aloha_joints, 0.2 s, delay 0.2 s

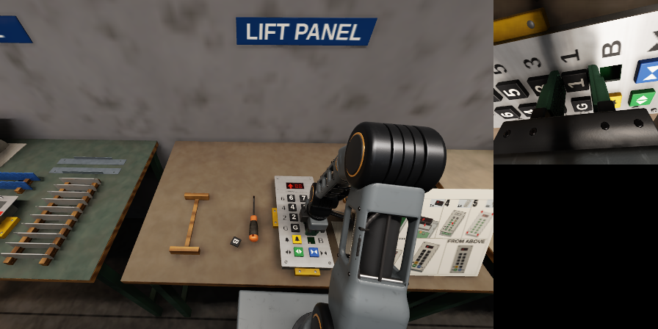R joints 7 31 128 0 21 83, 406 -39 53, 0 0 -100, -100 0 0, 33. Torso joints 579. Base. Camera 21 170 758, 70 3 -72, 4 -100 0
[0.115, 0.542, 2.229, 0.006, 0.368, 1.446, 0.35, 0.579, 0.000, 0.000, 0.000]

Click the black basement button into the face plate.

[0.113, 0.528, 2.231, 0.001, 0.383, 1.452, 0.35, 0.579, 0.000, 0.000, 0.001]
